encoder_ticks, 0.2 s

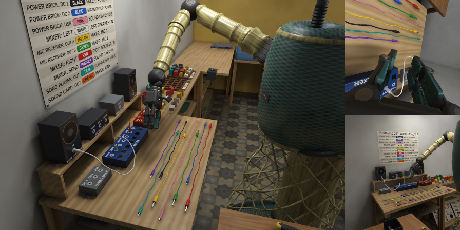R joints 121 47 36 119 -39 -14 53, 672 -108 184, 19 68 -71, 47 57 67, 34. Torso joints 672. Base. Camera 741 909 762, -14 -87 -46, -99 15 2
3427,2581,2454,3403,1609,1887,2646,34,672,0,0,2048

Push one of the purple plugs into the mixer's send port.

3468,2550,2428,3388,1527,1745,2596,34,672,0,0,2048
